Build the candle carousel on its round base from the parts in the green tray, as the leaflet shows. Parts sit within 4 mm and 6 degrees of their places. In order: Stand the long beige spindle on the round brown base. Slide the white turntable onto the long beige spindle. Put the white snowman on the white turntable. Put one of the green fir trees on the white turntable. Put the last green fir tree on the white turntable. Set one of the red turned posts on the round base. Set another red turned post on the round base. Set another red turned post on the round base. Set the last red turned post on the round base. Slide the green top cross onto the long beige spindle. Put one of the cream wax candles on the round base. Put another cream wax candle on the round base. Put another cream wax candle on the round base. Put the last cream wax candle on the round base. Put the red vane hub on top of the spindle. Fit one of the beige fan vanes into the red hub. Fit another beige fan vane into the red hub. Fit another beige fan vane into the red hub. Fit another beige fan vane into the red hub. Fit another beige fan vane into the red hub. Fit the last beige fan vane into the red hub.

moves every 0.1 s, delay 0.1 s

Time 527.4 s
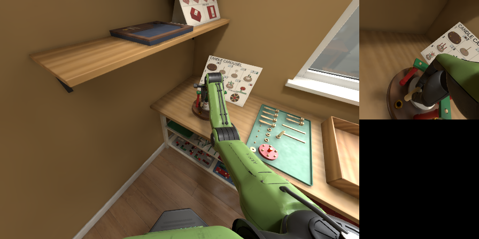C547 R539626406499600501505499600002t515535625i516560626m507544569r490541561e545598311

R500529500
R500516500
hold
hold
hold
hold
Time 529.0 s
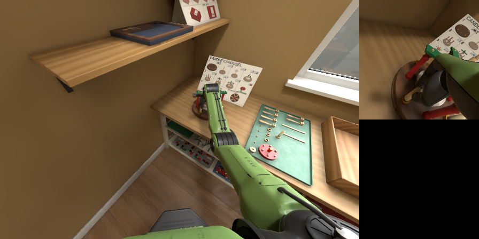C547 R539636406500600502505498600002t515535625i516560626m507544569r490541561e545601309

hold
hold
R500505500
R500509500
R500507499
hold
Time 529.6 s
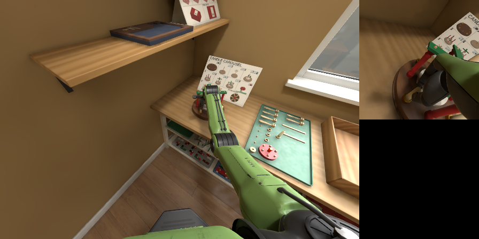C547 R539639406500600502505499600002t515535625i516560626m507544569r490541561e545602309

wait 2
Rt500504499i500496499m500500499r500500499
Rt500501500i500499500r500500499
Rt500499500i500501500m500500501r500500501
Rt500498500i500502500m500500501r500500501
Rt500497500i500503500
Rt500496500i499504500
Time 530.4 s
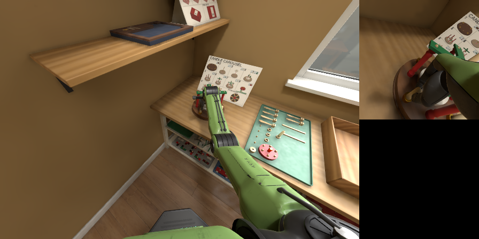C547 R539639406500600502505498600006t515532625i516562626m507544569r490541561e545602309

Rt500494500i499505500m500500502r500499502
R500500500t500496500m500499503r500499504
Ri500502500m500499504
Rr500500503
R500498500m500500502
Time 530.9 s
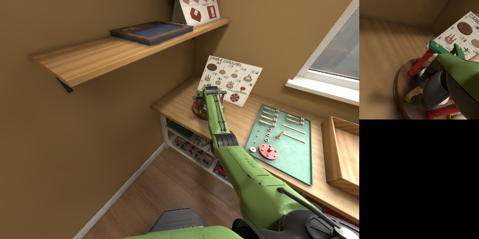C547 R539639406500600502505498600012t515527625i515567626m507543573r490540565e545602309

R500492500
R500484500
R503472501500501500500
R508461501499502500500
R515454502499504500500
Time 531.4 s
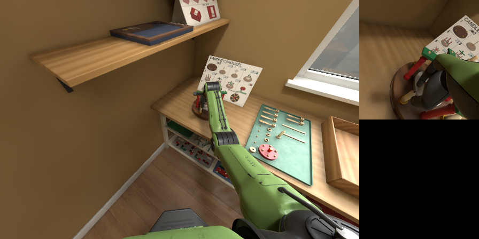C547 R541628406500600501506499600013t515527625i515567626m507543574r490540566e546599311

R521454503499505500500
R521461503499505500500
R516471502499504500500
R508485501
R503494501
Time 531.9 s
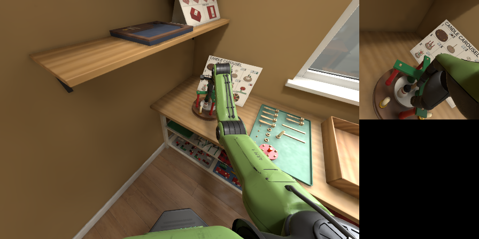C547 R549610408500600500513500599013t515527625i515567626m507543574r490540566e549589316

hold
hold
B500500499
B501500493
B504500481
R501500499 B506500467
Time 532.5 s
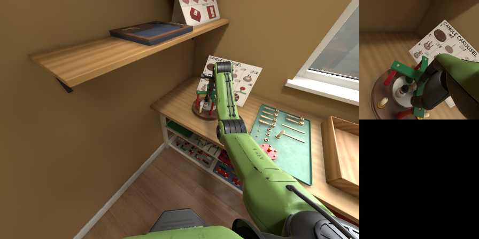C547 R549610408500600500513500599013t515527625i515567626m507543574r490540566e551589316

B509500454
B511499443
R501500500 B513499434
B514499427
B514499423
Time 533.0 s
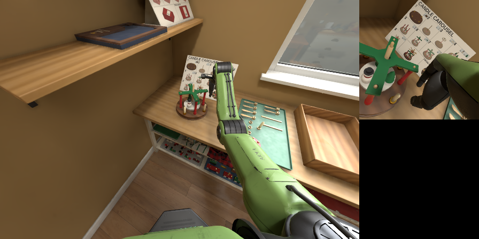C547 R550610407500600500513500599013t515527625i515567626m507543574r490540566e553590315

B515499421
B515499421
B514499425
B513499430
B512499439
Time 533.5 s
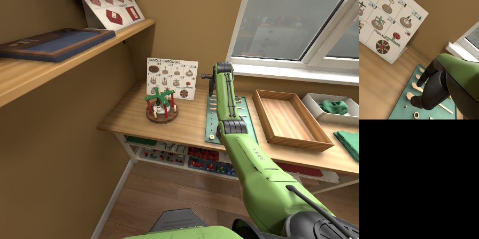C547 R550610407500600500513500599013t515527625i515567626m507543574r490540566e552589315

B510499450
B507499462
R499499500 B505500475
R499499500 B502500490
R498500500
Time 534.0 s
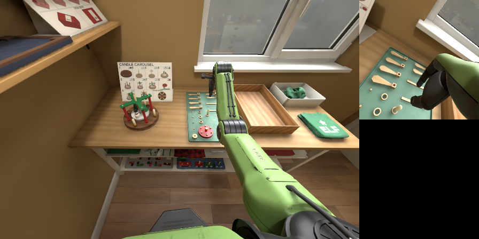C547 R549610408500600500513500599013t515527625i515567626m507543574r490540566e549589316

hold
hold
hold
hold
R501510500
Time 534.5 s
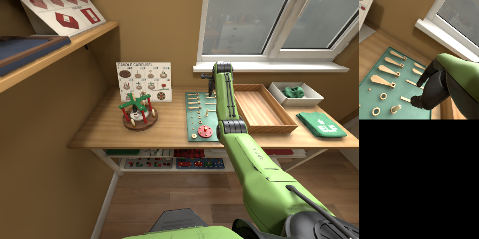C547 R549610408500600500513500599013t515527625i515567626m507543574r490540566e549589316

R503521499500501500500
R505532498500502500500
R506537499
R505540499500501500500
R503538499
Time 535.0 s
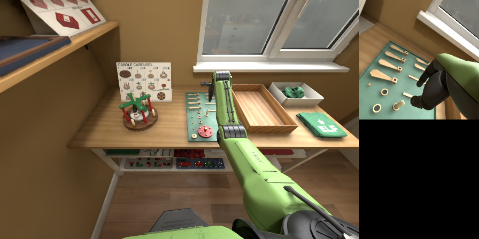C547 R551624407500600500515500599013t515527625i515567626m507543574r490540566e551596312

R501531500
R500523500
R500511500
R500504499
hold
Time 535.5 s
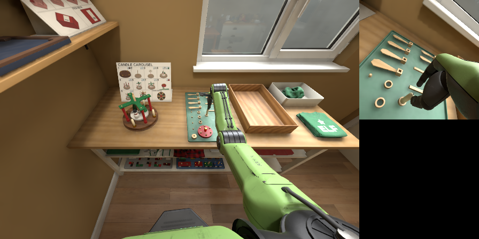C547 R552637407500600500515500599013t515527625i515567626m507543574r490540566e551599310

hold
hold
R500508500
R500517500
R500522500
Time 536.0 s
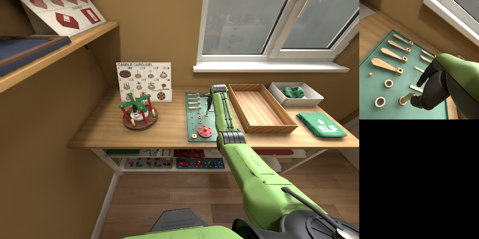C547 R552640407500600500515500599013t515527625i515567626m507543574r490540566e551600310

R500519501
R500511500
R500503500
hold
Rt500505500i500494500
Rt500506500
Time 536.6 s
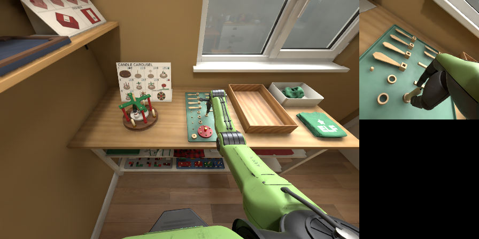C547 R552645407500600500515500599013t515527625i515567626m507543574r490540566e551600310

Rt500506500i500493500
Rt500506500i501493500
Rt500505500i501493500
Rt500503499i500496499
Rt501506497i501494497m500500498r500500498
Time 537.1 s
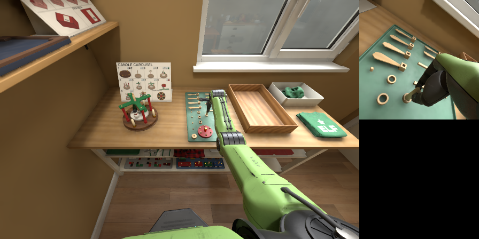C547 R552645407500600500515500599003t515533625i516559627m507543574r490540566e551600310

Rm500500497r500500497
Rt501510498i502492498m500500497
Rt500509499m500500497r500500497
hold
Rt501508498i501491497m500500497r500501498
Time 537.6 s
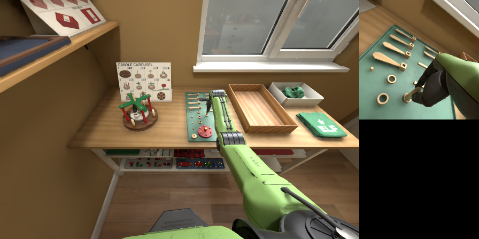C547 R552645407500600500515500599002t515534625i517559626m507544570r490540562e551600310

hold
R500499500
R500493500
R499484500
R495472500
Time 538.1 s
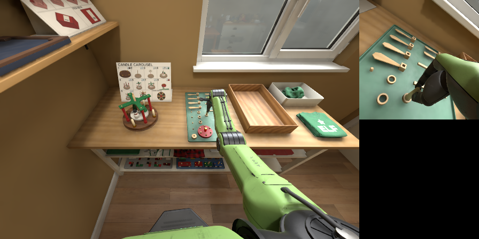C547 R552643407500600500515500599002t515534625i516558626m507544568r490541560e551600310

R489463499500498500500
R476461498500495500500
R464464497499492501500
R458465497499490501500
R456464497499489501500
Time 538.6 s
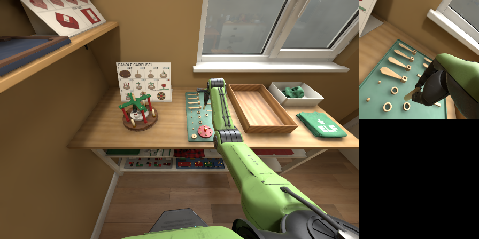C547 R541625406499600500507500600002t515534625i516558626m507544568r490541560e544596312

R457464497499489501500
R457464497500490501500
R457465497500490501500
R459467496500490501500
R465472497499492501500
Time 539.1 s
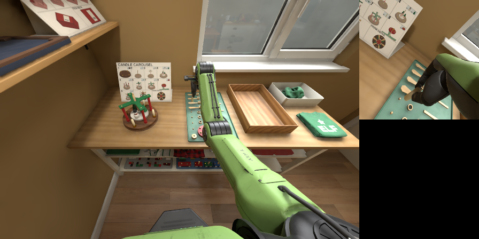C547 R518606404498600499488501599002t515534625i516558626m507544568r490541560e533587316

R473479498499494501500t502509498i500492498r500500499
R485488499
hold
hold
hold
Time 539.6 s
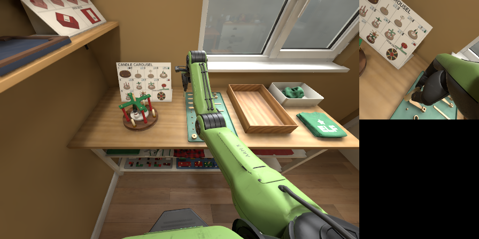C547 R509599404498600498481501598002t516535625i515559627m507544568r490541560e529583317

hold
hold
B503500507
B507500520
R499501501 B512500536
R497501502 B516501550
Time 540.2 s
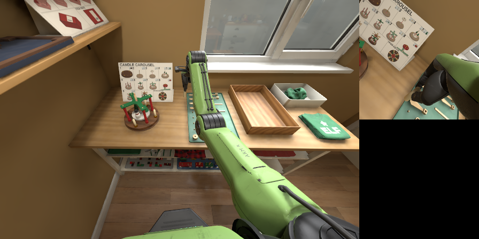C547 R509599404497600498481501598002t516535625i515559627m507544568r490541560e527583319

R497500501500499499500 B520501561
B523501568
B525502572
B525502576
R499500501500500500500 B525502574
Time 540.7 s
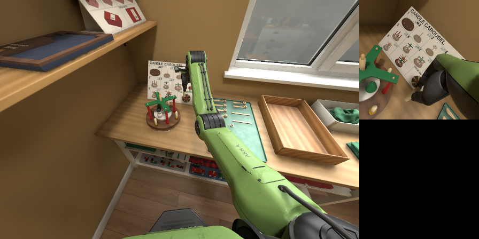C547 R509599403498600498480501598002t516535625i515559627m507544568r490541560e525583319

R499500500 B523502568
B520501561
B517501550
B513501538
R501500499 B508500524
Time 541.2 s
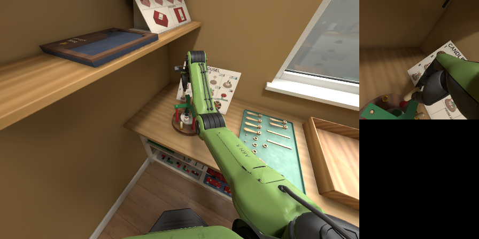C547 R509599403498600498480501598002t516535625i515559627m507544568r490541560e528583318

B503500510
R503499498
hold
R500500500
hold
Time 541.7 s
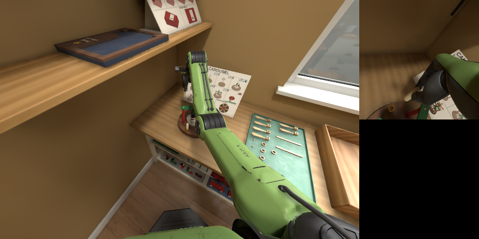C547 R509599403498600498480501598002t516535625i515559627m507544568r490541560e529583317

hold
hold
R500502499t500508497
R500514500
R500529500501499500500
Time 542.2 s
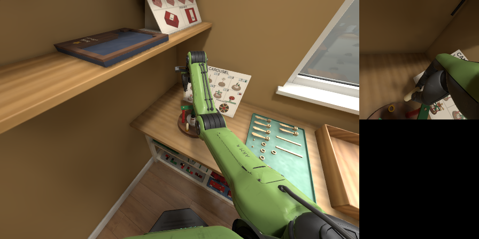C547 R509600403498600498480501598001t515535625i515559627m507544568r490541560e529584317

R500542500502499500500
R500551499502498500500
R500552499502499500500
R500550499502499500500
R500541499
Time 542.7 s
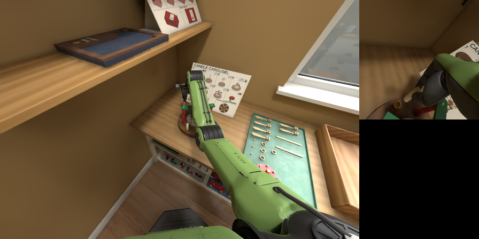C547 R509623403498600501479498598002t515535625i515559627m507544568r490541560e530597310

R500529500
R500515500501500500500
hold
R500500500
hold
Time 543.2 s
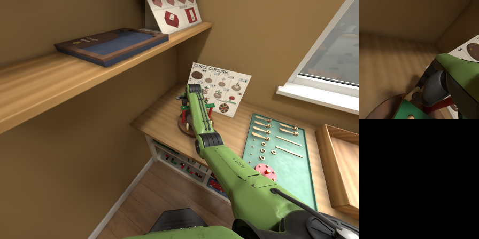C547 R509634403499600502478497598002t515535625i515559627m507544568r490541560e530600308

hold
hold
R500500500503500500500
R500500500505499500500
R500501500
R500500500501500500500t501507498i502490497
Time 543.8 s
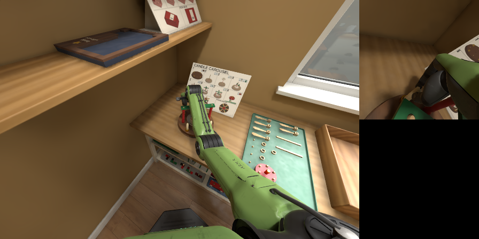C547 R509634403498600507477493597002t515535625i515559627m507544568r490541560e530603307

hold
R500500500
hold
hold
R500500500501499499500
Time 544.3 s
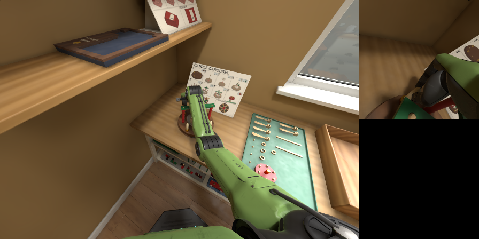C547 R509634404498600507478493597002t515534625i516558626m507544568r490541560e530603307

R499501499501498498500
R499502499
R499504500
R500505500500500500500
R500505500
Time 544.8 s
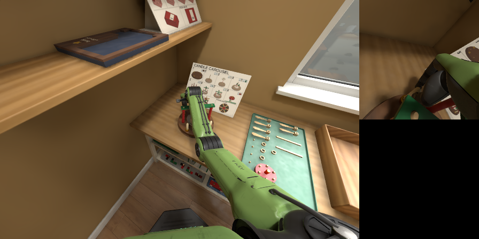C547 R509636403500600508475492597002t515534625i516558626m507544568r490541560e530603306

hold
hold
hold
R500504500500499499500
R499507500
R499506500
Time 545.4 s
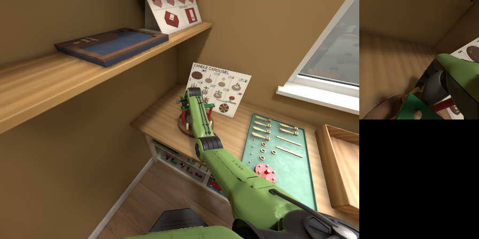C547 R509637403500600508475492596002t515534625i516558626m507544568r490541560e530603306

hold
hold
hold
Rt500504499i500496499
Rt500501500i500499500
Rt500498500i500502500
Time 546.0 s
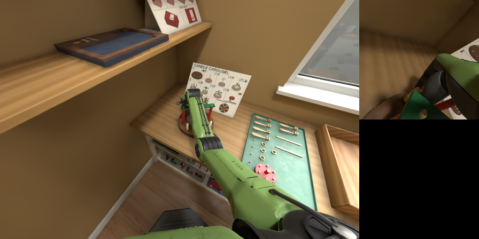C547 R509638403500600508474492596003t515534625i516559627m507544568r490541560e530604306

Rt500497500i500502500
Rt500496500i500504500
Rt500493499i499508499m500500502r500500502
Rt500496500i499506499r500499504
Rm500500502r500499505
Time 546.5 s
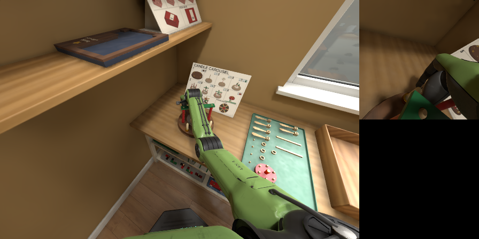C547 R509638403500600508474492596013t515527624i515566626m507543569r490541561e530604306

Rm500500502
Rm499500502r500500502
R500496500i500499500m499500502r500500502
R500490500m500500502
R501480500m500500502
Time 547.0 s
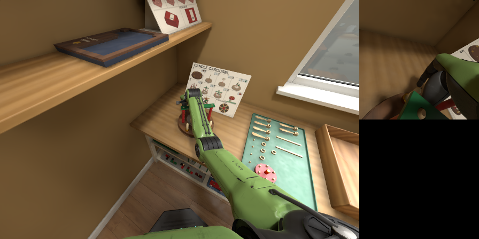C547 R509637403500600508474492596013t515527625i515567626m506543572r490540566e530603306

R504471500499501500500m500500502
R511463502498503500500m500500502
R521460503497506500500
R529462503496509501500t500499500i500501500
R535466504496511501500
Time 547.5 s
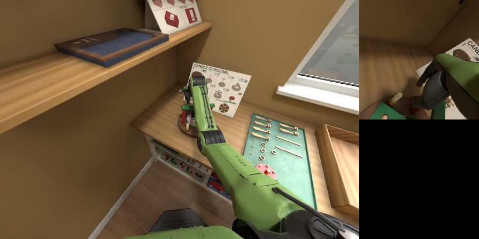C547 R517619404500600504483496598013t515527625i515566626m506543574r490540566e534597311

R534473504497510500500
R528479503497508500500
R518487502498505500500
R509494501
hold
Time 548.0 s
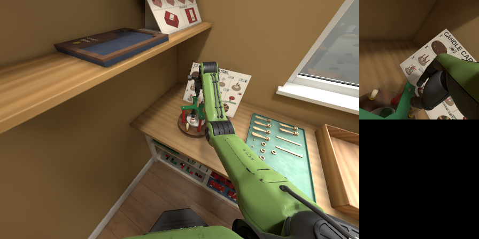C547 R529609406500600500495500600014t515526625i515567626m506543574r490540566e539590315

hold
R500500500
B497500497
B489500487
B477501472
R502497497 B464501456
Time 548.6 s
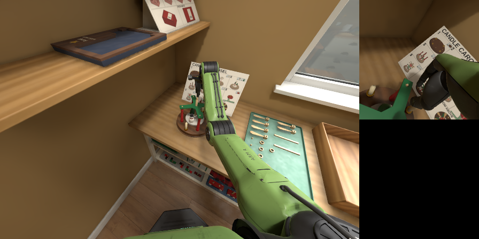C548 R529610405500600500495501600014t515526625i515567626m506543574r490540566e540590314

R503497496 B453502445
B445503435
R500499498 B440504428
R500499499500500500500 B436504425
B436504426
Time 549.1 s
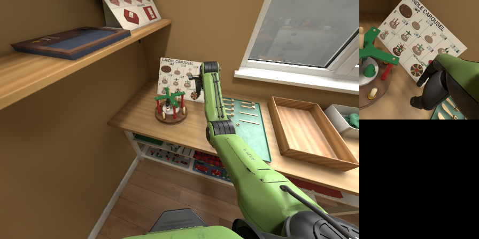C547 R530609405500600500495500600014t515526625i515567626m506543574r490540566e539590315

B439504428
B444504433
B451503443
R499501501 B461502456
R498502502 B472501469
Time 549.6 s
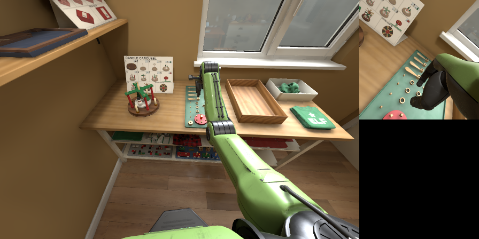C547 R529609406500600500495500600014t515526625i515567626m506543574r490540566e539590316

B484501483
R498502503
hold
R499501502
hold
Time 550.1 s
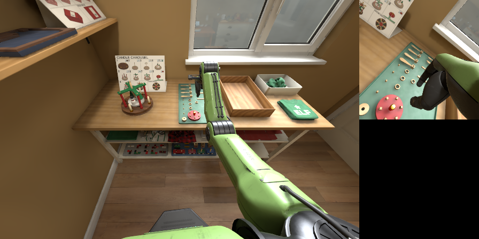C547 R529609405500600500495500600014t515526625i515567626m506543574r490540566e540590315

hold
hold
hold
R499513500 B500500500
R499527499
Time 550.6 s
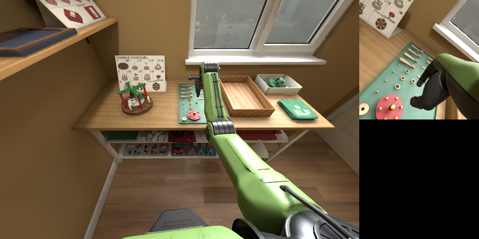C547 R529611406500600500495500600014t515526625i515567626m506543574r490540566e539591315

R499541499
R499547499
R499551499
R499549499
R499540500
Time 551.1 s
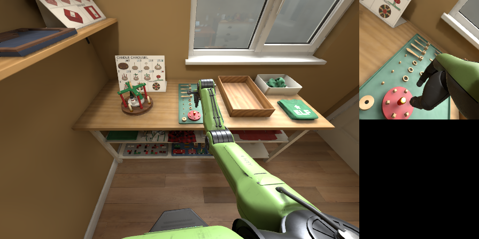C547 R529635405500600500494500600014t515526625i515567626m506543574r490540566e540600310

R500530500
R500516500
hold
hold
hold
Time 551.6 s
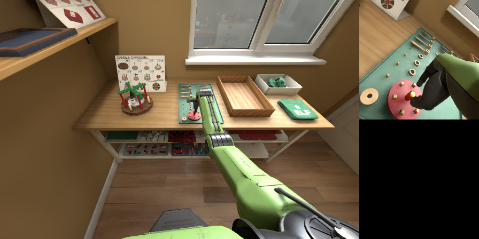C547 R529643405500600500494500600014t515526625i515567626m506543574r490540566e540602309

R500507500500499500500
R500515500
R500518499500500500500
R500515499
R500509500
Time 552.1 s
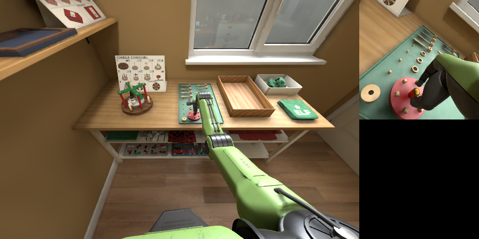C547 R529649405500600500494500600014t515526625i515567626m506543574r490540566e540603308

hold
hold
Rt500506500i500495500
Rt500507500i500494500
Rt500507500i500494500
Rt500507500i500493500
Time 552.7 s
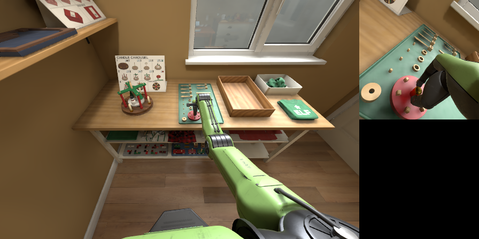C547 R529650405500600500494500600007t515531625i515563626m506543574r490540566e540602308

Rt500501499i501493499
Rt501506498i501495498r500500499
Rt501510497i502492497m500500497r500500497
Rt501511497
Rm500500497r500500497
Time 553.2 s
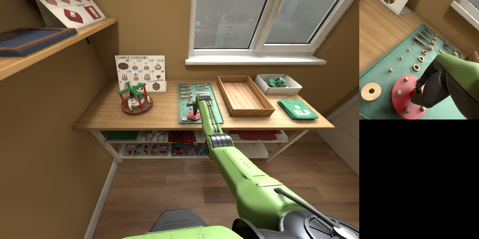C547 R529650405500600500494500600005t515532625i516560626m506543573r490540564e540602308

Rm500500497r500500497
Rm500500497r500500497
hold
Rm500500497r500501497
R499498500
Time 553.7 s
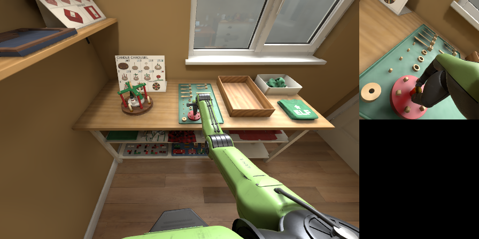C547 R529650405500600500494500600004t515533625i516561626m507543569r490540560e540602308

R499492500m500500497
R500484499r500501499
R506473498500501500500
R513465497500503500500m500501499
R522459495500506500500
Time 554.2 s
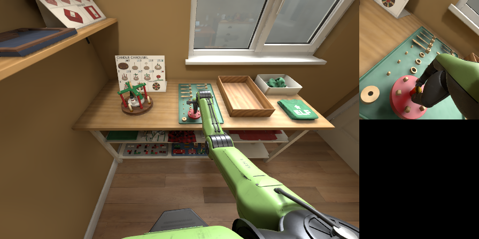C547 R530642404500600500495500600004t515533625i516561626m507544565r490542558e541603308

R530458492500509500500
R534458491500510500500
R534458491499510500500
R534457492499511500500
R535457492500511500500
